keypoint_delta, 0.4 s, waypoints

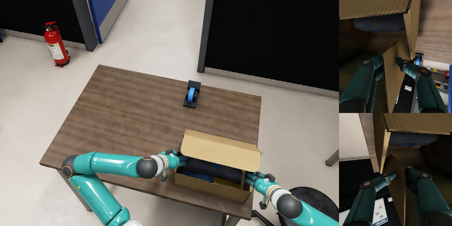R 331 996 449, -19 63 75, -97 -23 -6, 0, tips 0 -7 144, 12 10 146, -12 8 146. L 62 994 528, 56 62 55, -80 23 56, 0, tips 0 7 144, 12 -10 147, -12 -7 146. Base. Camera 1184, 1 80 60, 100 -1 0

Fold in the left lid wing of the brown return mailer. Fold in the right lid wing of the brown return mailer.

R500502502504502499496499498t500507497i500487493m500494497 L500504502502501497502500497t500492497i500516491m500505498 B500500500
